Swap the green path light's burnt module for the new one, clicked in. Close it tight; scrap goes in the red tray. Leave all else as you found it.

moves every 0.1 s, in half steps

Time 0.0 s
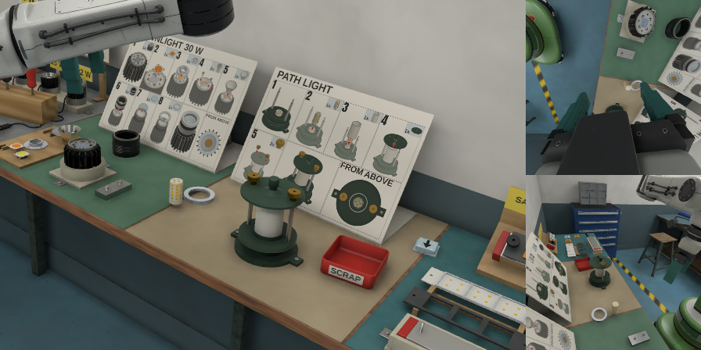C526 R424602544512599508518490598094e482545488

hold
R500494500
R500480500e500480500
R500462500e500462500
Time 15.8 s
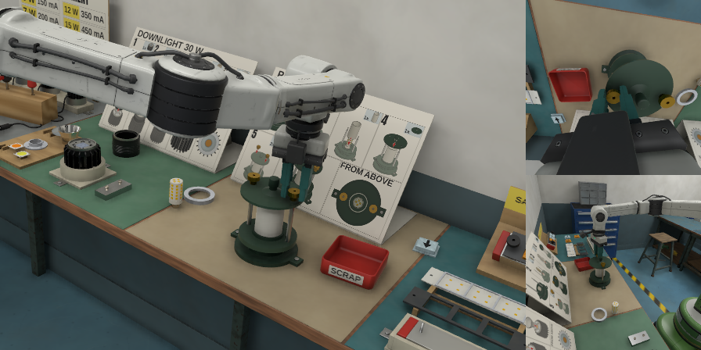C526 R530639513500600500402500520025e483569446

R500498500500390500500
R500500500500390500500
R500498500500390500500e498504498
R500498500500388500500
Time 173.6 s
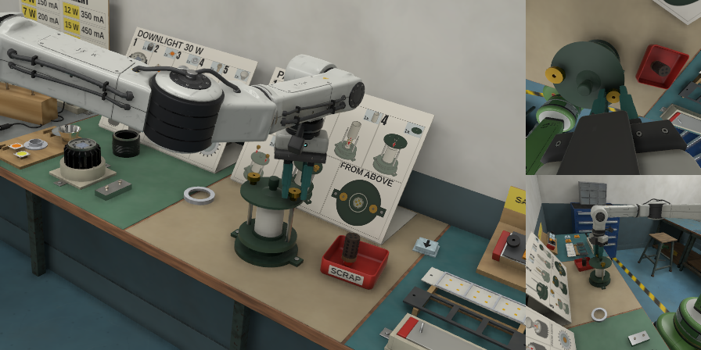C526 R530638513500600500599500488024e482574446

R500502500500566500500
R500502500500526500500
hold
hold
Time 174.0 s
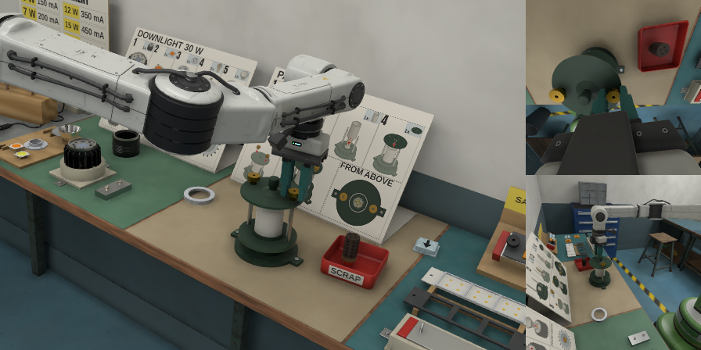C526 R530639513500600500592500460029e482575446

hold
hold
hold
R500498500500454500500
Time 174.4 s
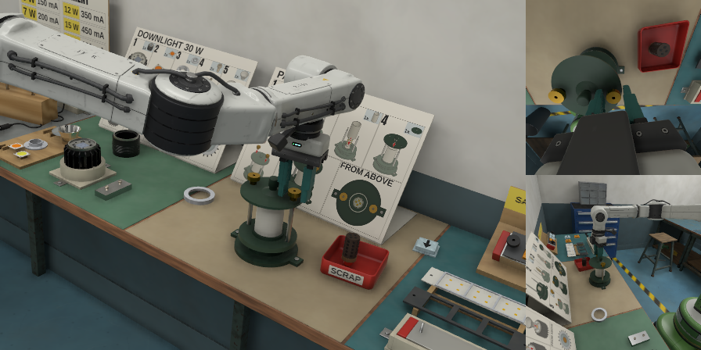C526 R530639513500600500593500463035e482575446

R500498500500410500500
R500500500500392500500
R500500500500390500500
R500500500500390500500
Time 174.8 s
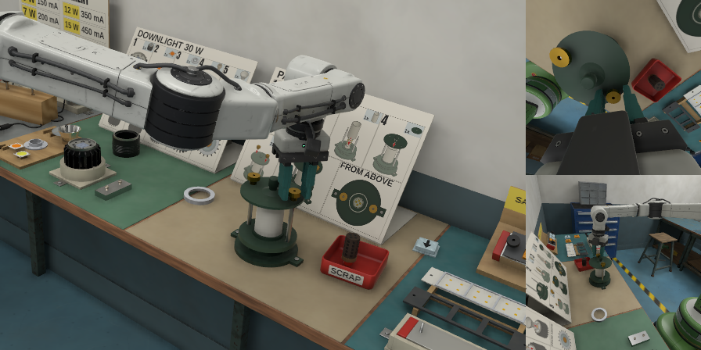C526 R530639513500600500592500540035e482573447

R500498500500390500500
R498500500500390500500
R500498500500390500500
R500500500500390500500
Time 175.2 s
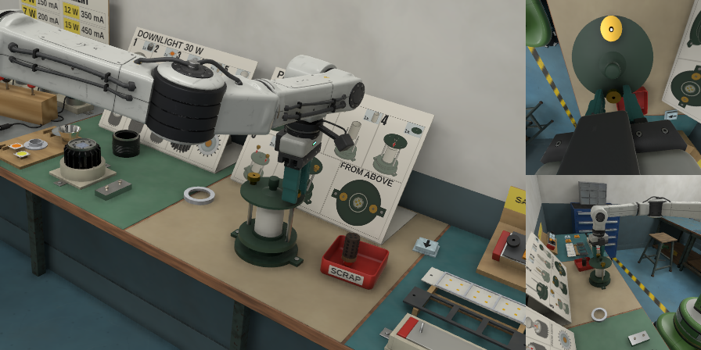C526 R530639513500600500535500594035e482571446

R500500500500390500500
R498500500502390500500
R500498500502390500500e497502494
R500498498500390500500
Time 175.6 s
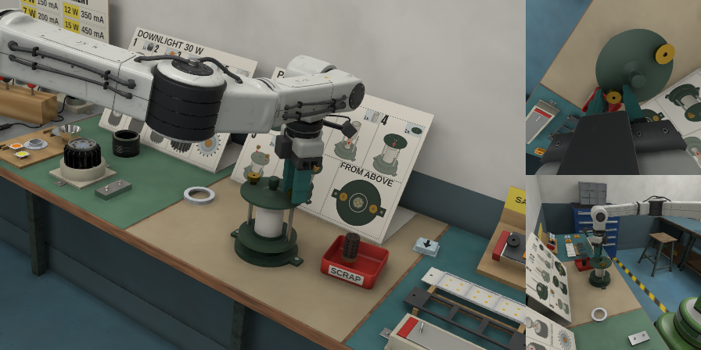C526 R530639513500600500456500590035e482571446

R500500500500390500500
R500500500500390500500
R500500500500390500500
R500498500500388500500
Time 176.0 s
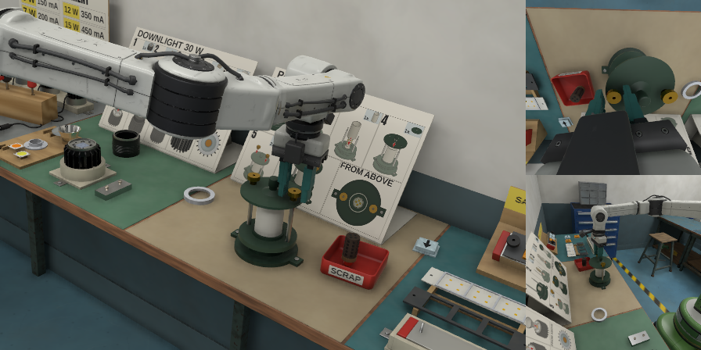C526 R530639513500600500405500530035e483569446

R500498500500388500500
R500500500500390500500
R498500500500390500500
R498500500500390500500
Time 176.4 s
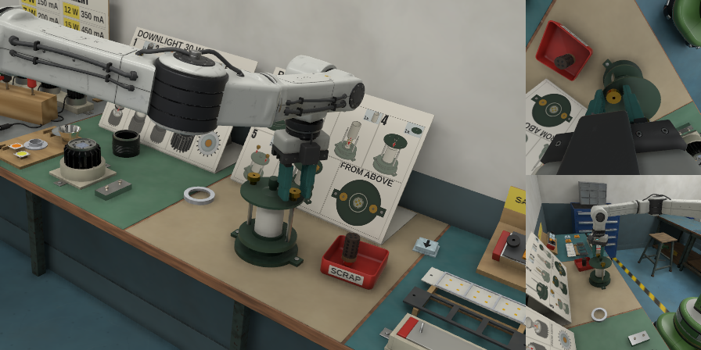C526 R530639513500600500413500451035e483568447

R500498498500390500500
R500498500500390500500
R500498500500390500500e498504498
R500500500500390502500
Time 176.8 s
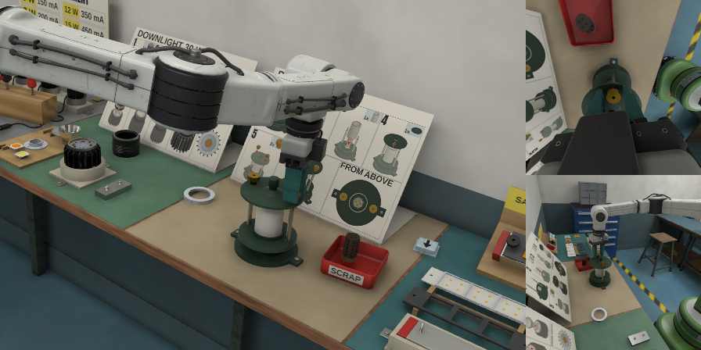C526 R530639513500600500475500403035e483568446

R500500500500390502500
R500500500500390500500
R500500500500398500500
R500498500500434500500
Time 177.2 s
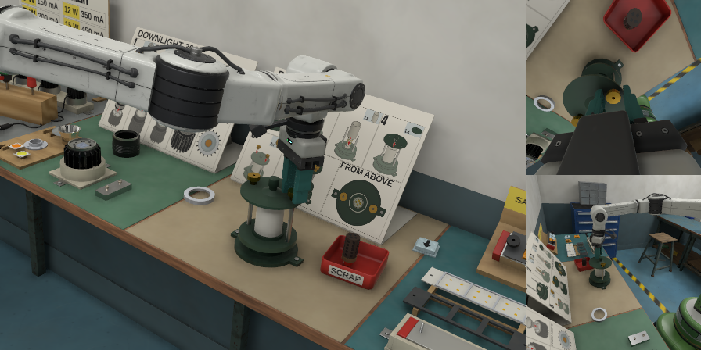C526 R530639513500600500548500412035e483567447

R500498500
hold
R500500500500500500465
hold
hold
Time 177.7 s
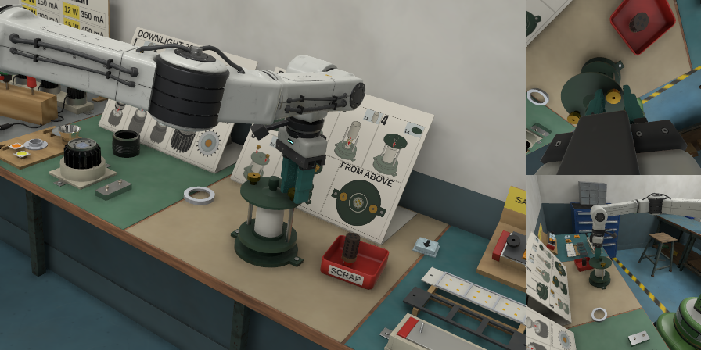C526 R530639513500600500552500415035e483567447

hold
hold
hold
hold
hold
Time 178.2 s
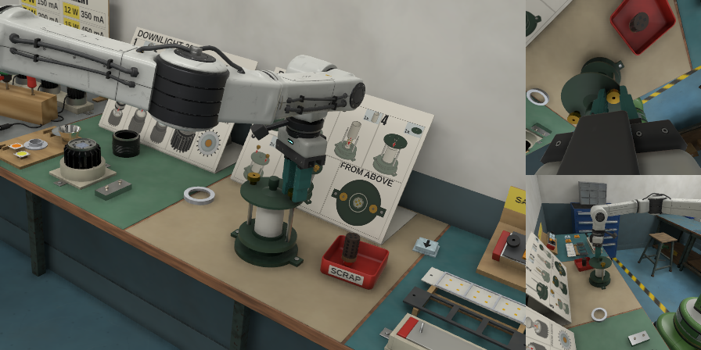C526 R530639513500600500552500415025e483567447

R500500498500546500500
R500500498500590500500
R500500498500608500500
R498500500500610500500
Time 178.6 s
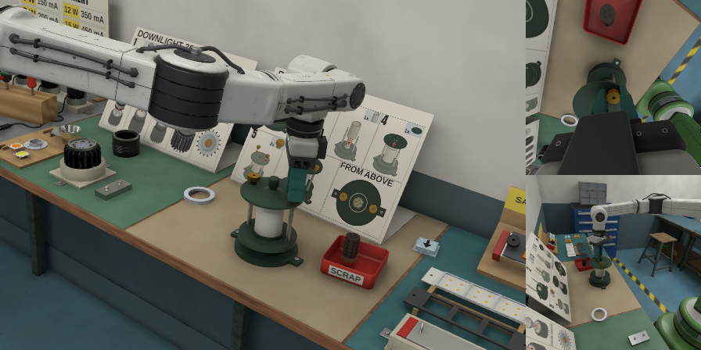C526 R530639513500600500493500400025e483567447

R498500500500610500500
R500500500500610500500e497510496
R500500500500610500500
R500500500500612500500
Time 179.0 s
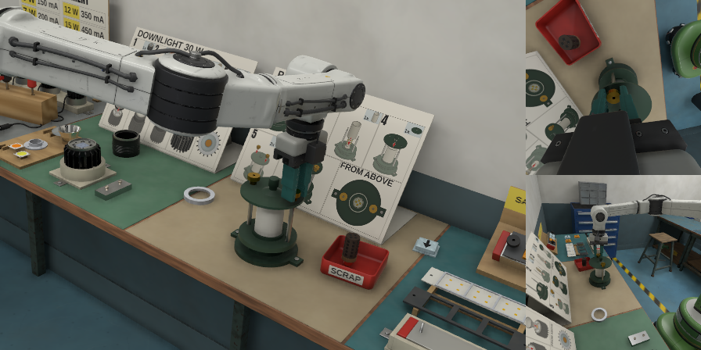C526 R530639513500600500423500436025e483568446

R500500500500612500500
R500500500500610500500
R500500500500610500500
R500500500500610500500
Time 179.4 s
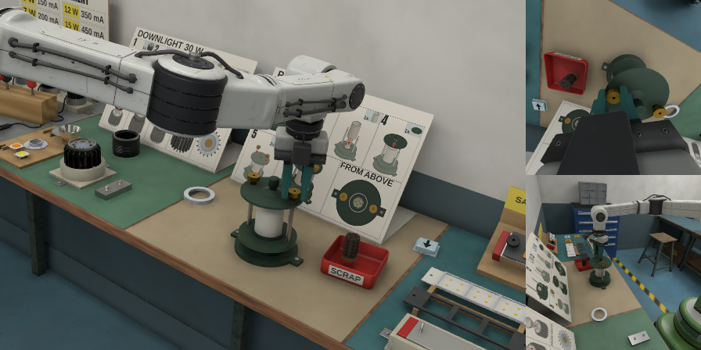C526 R530639513500600500401500512025e483569446

R500500500500610500500
R500500500500610500500e498510500
R500500500500610500500
R500500500500610500500
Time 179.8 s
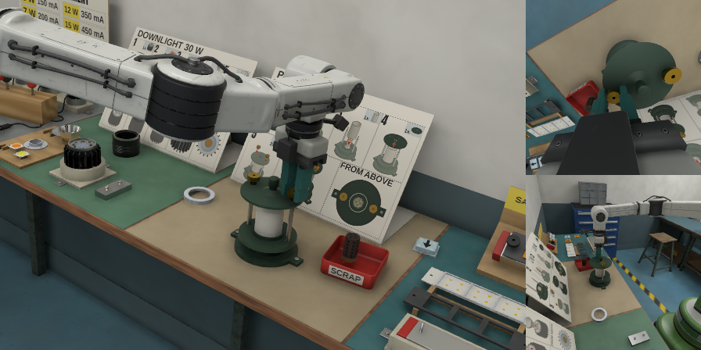C526 R530639513500600500440500580025e482570446

R500500500500610500500
R500500500500610500500
R500500500500612500500
R500500500500612500500
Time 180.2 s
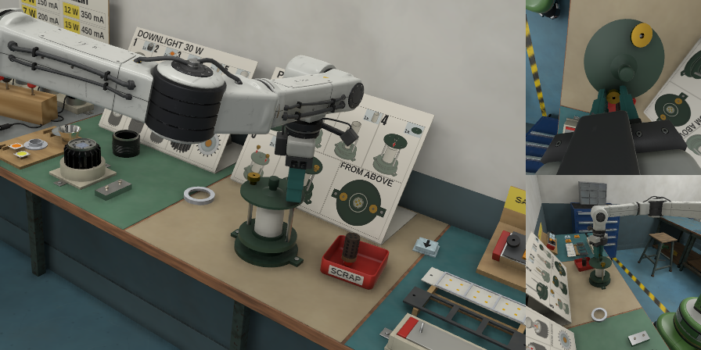C526 R530639513500600500517500598025e482571446

R500500500500610500500
R500500498500610500500e498512500
R500500498500610500500
R500500498500610500500
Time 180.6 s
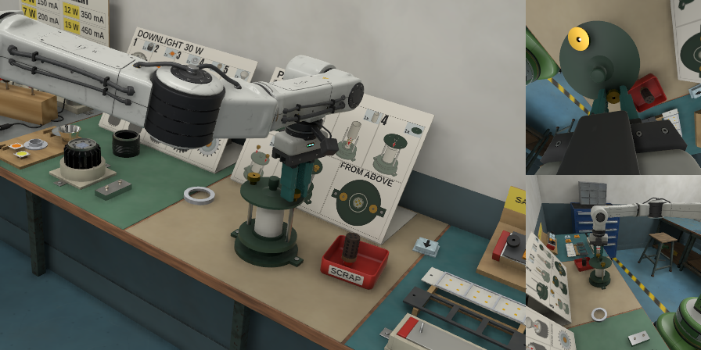C526 R530639513500600500583500556025e482573446

R500500498500610500500
R500500498500610500500
R500500498500612500500
R500500498500604500510
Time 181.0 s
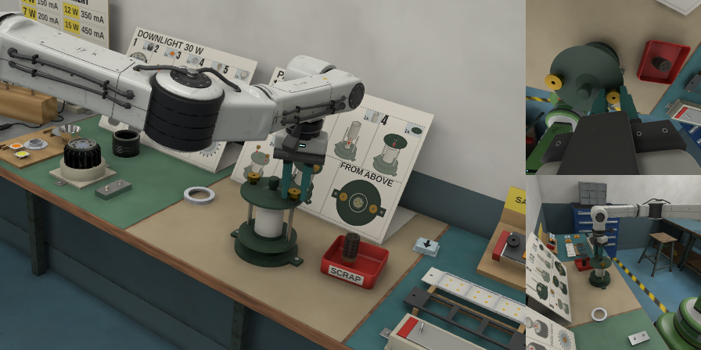C526 R530639513500600500598500478025e482574447

R500500498500566500500
hold
R500500498500504500500
hold
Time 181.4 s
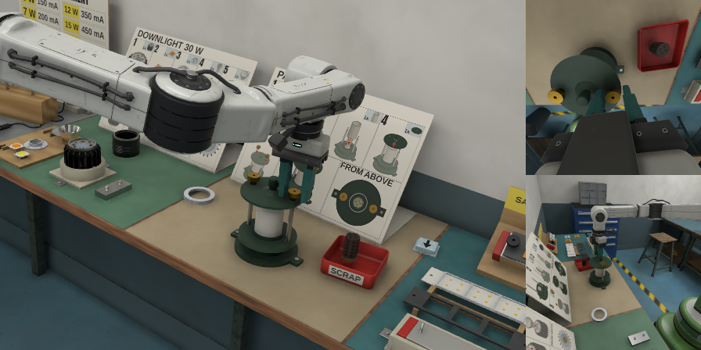C526 R530639513500600500591500459035e482575446

hold
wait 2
R500498500500454500500
R500498500500410500500
R500500500500392500500
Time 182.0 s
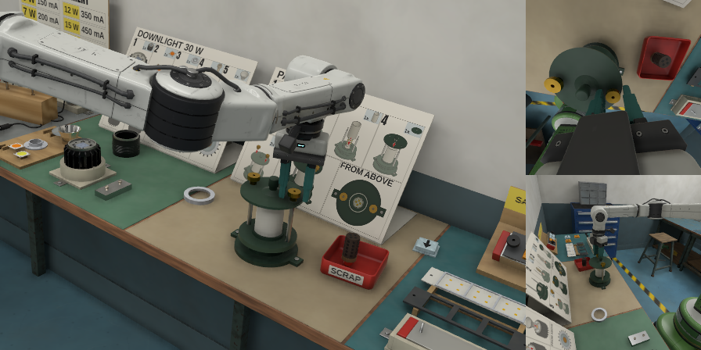C526 R530639513500600500600500490035e482574447

R498500502500390500500
R500500500500390500500
R500498500500390500500e500502500
R500498500500390500500
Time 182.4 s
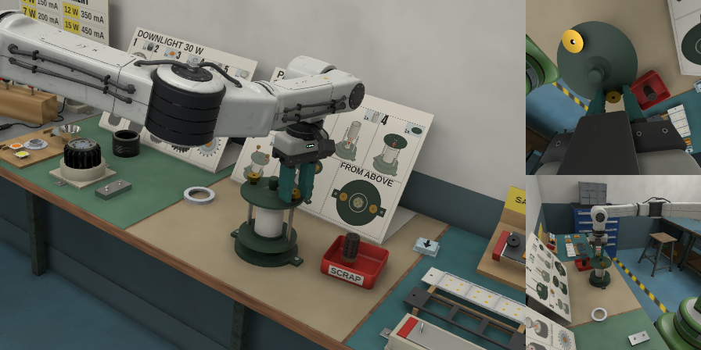C526 R530639513500600500576500565035e482573447

R498500500500388500500
R500500498500390500500
R500498500502390500500
R500498500500390500500
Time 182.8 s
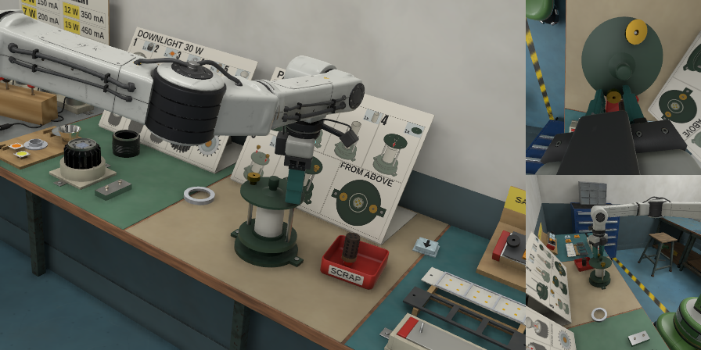C526 R530639513500600500505500600035e482571446

R500500500500390500500
R500500502500390500500
R500500500500390500500
R500498500500390500500
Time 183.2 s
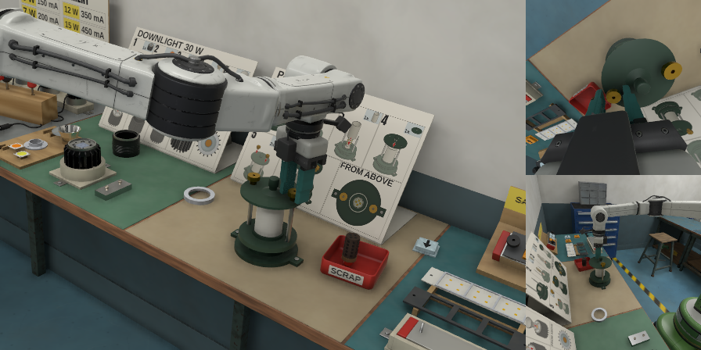C526 R530639513500600500431500572035e482570446

R500498500500390500500
R500500500502390500500
R498500500502390500500
R498500498500390500500
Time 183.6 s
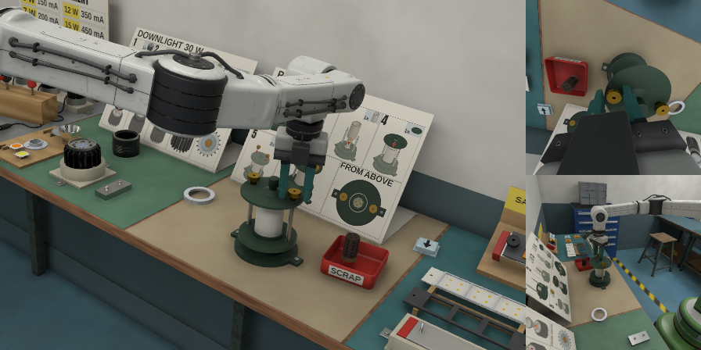C526 R530639513500600501400500500035e483569446

R500498500500390500500
R500500500500390500500
R500500500500388500500e501502504
R500498500500388500500
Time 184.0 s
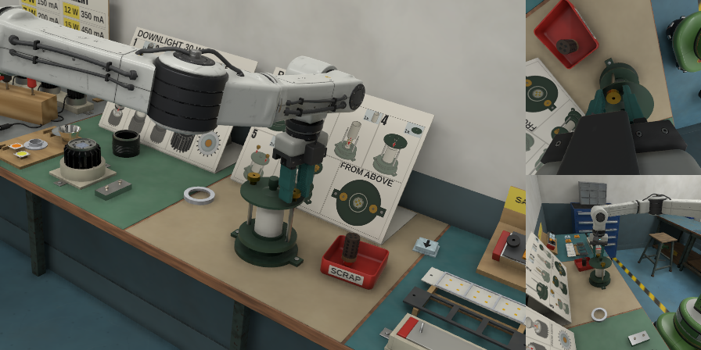C526 R530639513500600500431500427035e483568446

R500498500500390500500
R500500500500390500500
R500500500500390500500
R500498500500390500500
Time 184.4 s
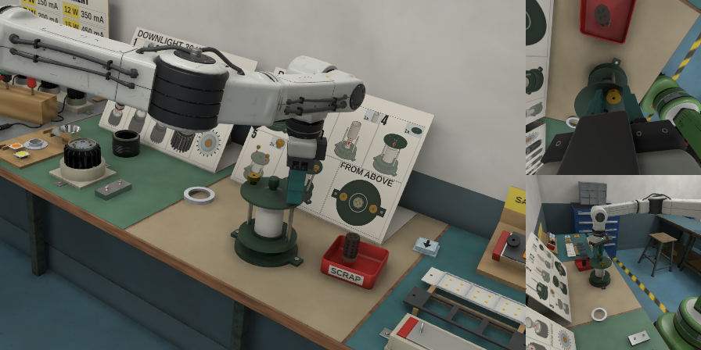C526 R530639513500600500505500400035e483567447

R498498500500398500500
R498500500500434500500
hold
R500500498
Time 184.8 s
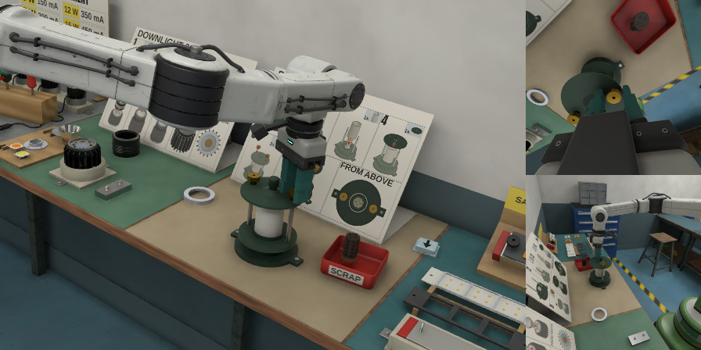C526 R530639513500600500552500415035e483567447

R500500498500500500466
hold
hold
hold
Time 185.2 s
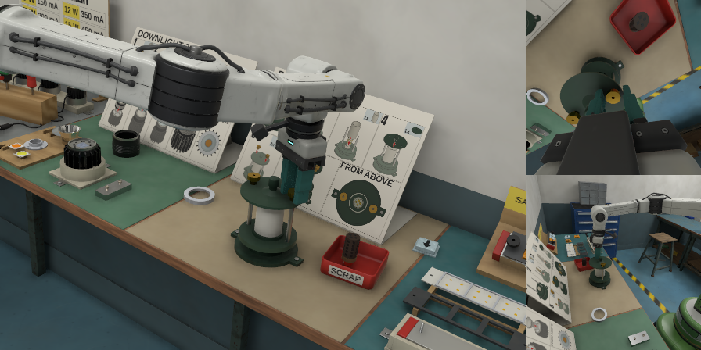C526 R530639513500600500552500415035e483567447

hold
hold
hold
hold
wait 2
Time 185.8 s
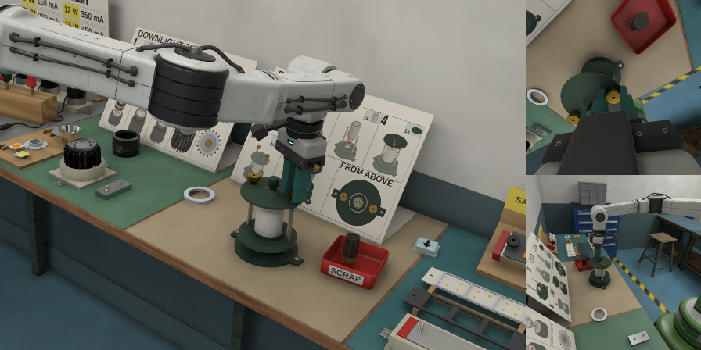C526 R530639513500600500552500415025e483567447

R500498500500546500500
R500498500500592500500e498508498
R500498500500610500500
R500498500500610500500
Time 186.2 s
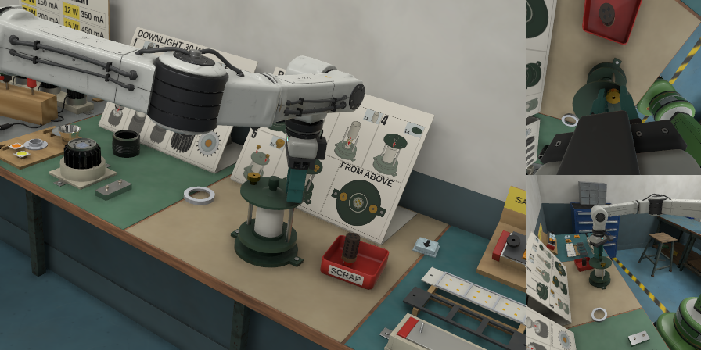C526 R530639513500600500492500400025e483568446

R500498500500612500500
R500498500500612500500
R500498498500612500500
R500498498500612500500
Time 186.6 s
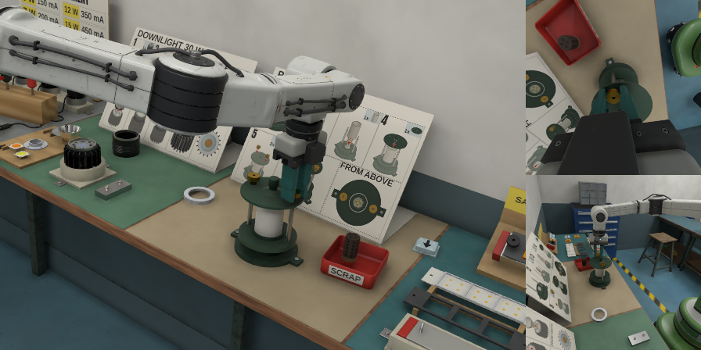C526 R530639513500600500422500438025e483568446

R500498498500612500500
R500498498500612500500e498508498
R500498498500612500500
R500498498500612502500
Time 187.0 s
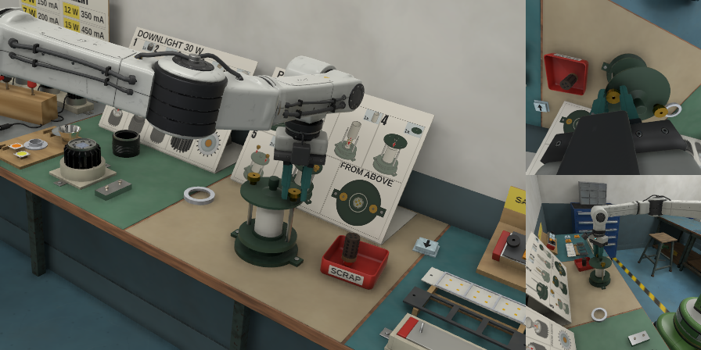C526 R530639513500600500401500515025e482569446

R500498498500610502500
R500498498500610500500
R500498498500612500500
R500498498500612500500
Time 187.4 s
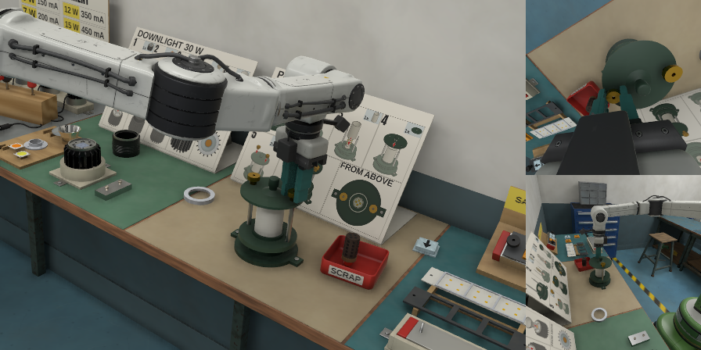C526 R530639513500600500443500582025e482570446

R500498498500612500500e500510502
R500498498500612500500
R500498500500612500500
R500498500500612500500
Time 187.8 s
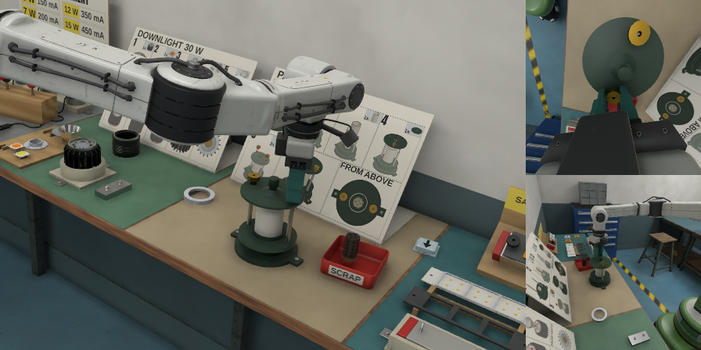C526 R530639513500600500521500598025e482571446

R500498500500612500500
R500498500500612500500
R500498500500612500500
R498498500500614500500
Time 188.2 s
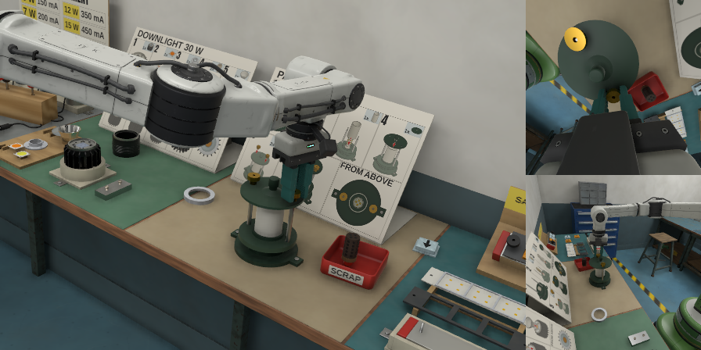C526 R530639513500600500585500552025e482572446

R500500500500614500500
R500500500500606500500e498514502
R500500500500570500500
hold
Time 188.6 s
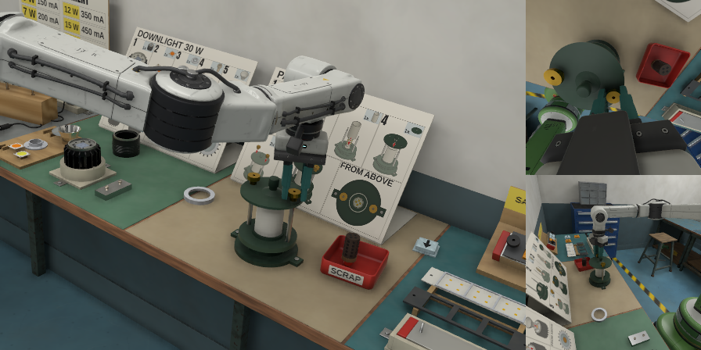C526 R530639513500600500600500494025e482574446

hold
hold
R500500500500524500500
R500500500500544500500
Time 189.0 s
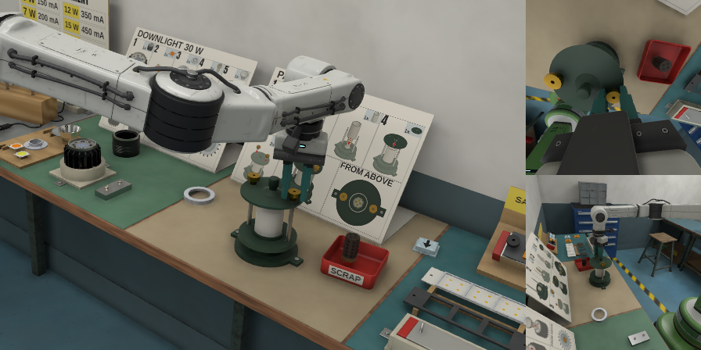C526 R530639513500600500599500484025e482574447

R500500500500536500500
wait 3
R500500500500502500510
hold
hold
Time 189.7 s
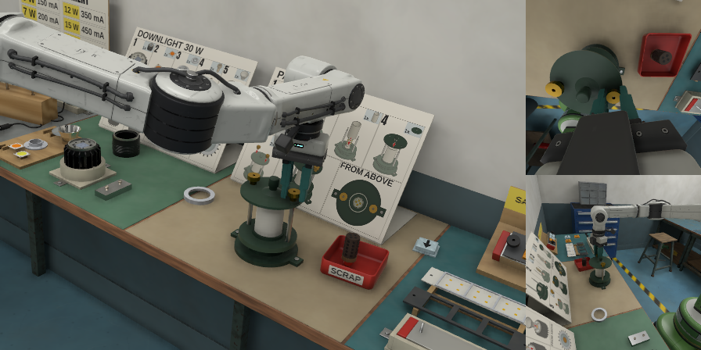C526 R530639513500600500597500474025e482575447

hold
hold
hold
hold
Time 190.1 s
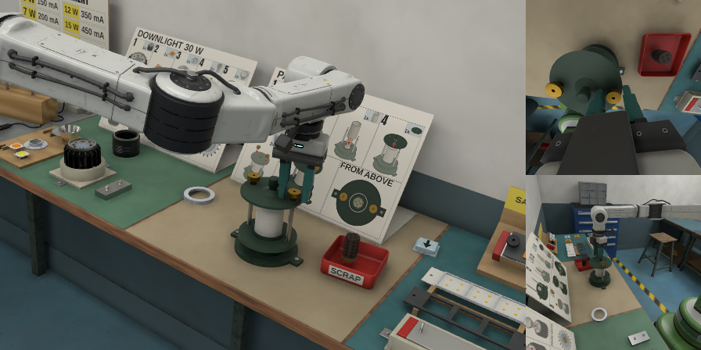C526 R530639513500600500596500473035e482575447

hold
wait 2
R500486500
R500472500
R500454498
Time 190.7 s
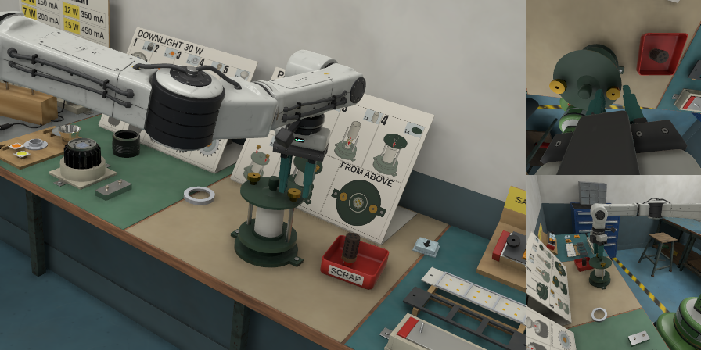C526 R530635513500600499596500473035e482573446

R496442499500498498540
R486440496503488490540
R475450491504476482540
R467460488505470480540
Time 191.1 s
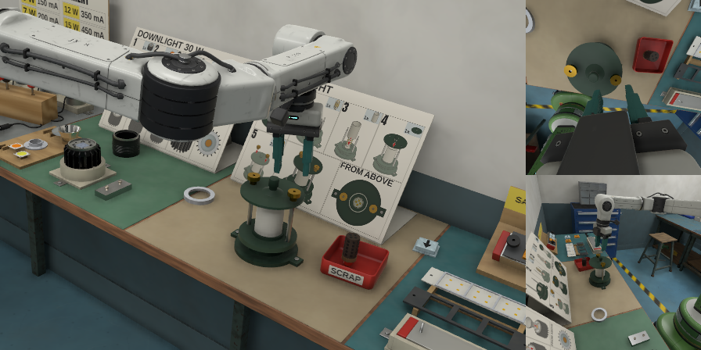C526 R527624512509600502598492484047e481567440

R461466489503470480540
R457470486503472480540
R455474486501474480533
R455480486500474482500
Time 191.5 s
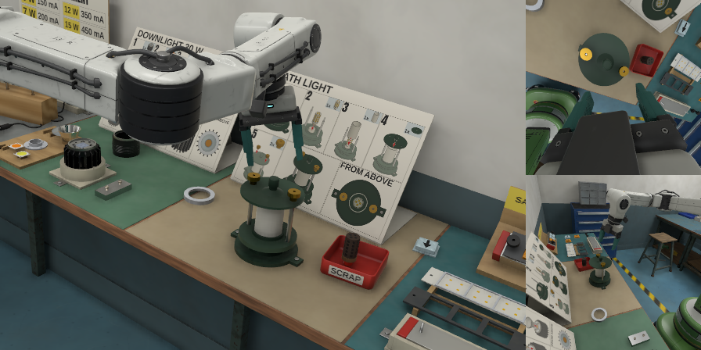C526 R518618509523597507597477505083e477564429

R457486488498476482500
R465496489500484488500
R475502493501492494500
R489504494
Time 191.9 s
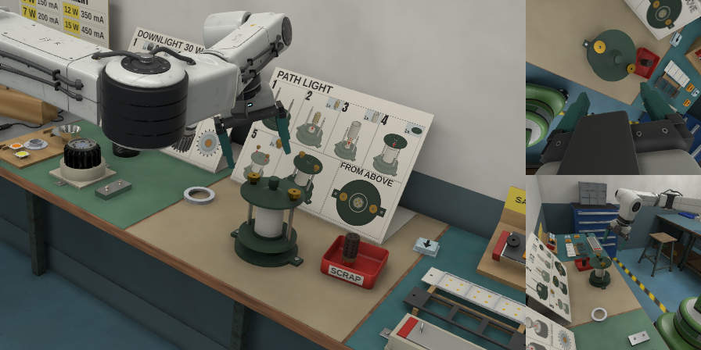C526 R511617507530595509594469514094e473563422

hold
hold
hold
hold
